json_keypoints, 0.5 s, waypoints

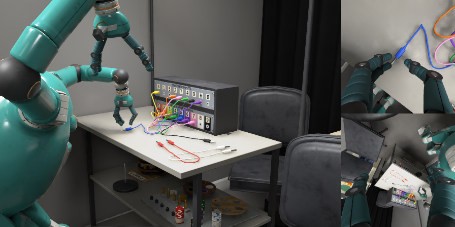R 280 -402 392, 25 25 -94, -83 55 -7, 126, tips 0 -75 146, 12 74 147, -12 74 147. L 433 338 48, 11 19 -97, 86 -52 0, 27, tips 0 22 146, 12 -21 147, -12 -22 147. Base. Camera 102 -1335 490, 31 92 -23, 95 -32 0
{"right": {"points": [250.7, -431.8, 504.8, 340.7, -442.8, 397.5, 219.5, -361.8, 387.0], "thumb": [0.0, -74.9, 145.6], "index": [11.5, 73.7, 146.7], "middle": [-11.5, 73.7, 146.7]}, "left": {"points": [419.7, 314.7, 165.5, 453.4, 325.5, 48.4, 413.5, 349.7, 48.5], "thumb": [0.0, 22.3, 145.7], "index": [11.5, -21.3, 147.2], "middle": [-11.5, -21.7, 146.9]}, "base": [0.0, 0.0, 0.000]}

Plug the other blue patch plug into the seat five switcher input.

{"right": {"points": [250.2, -431.1, 504.9, 340.2, -443.4, 397.7, 219.9, -361.2, 386.9]}, "left": {"points": [422.6, 326.2, 166.3, 457.8, 326.9, 49.2, 426.6, 361.6, 49.3], "thumb": [0.0, 20.8, 145.7], "index": [11.5, -20.4, 146.7], "middle": [-11.5, -21.6, 146.9]}, "base": [0.2, 0.0, 0.000]}
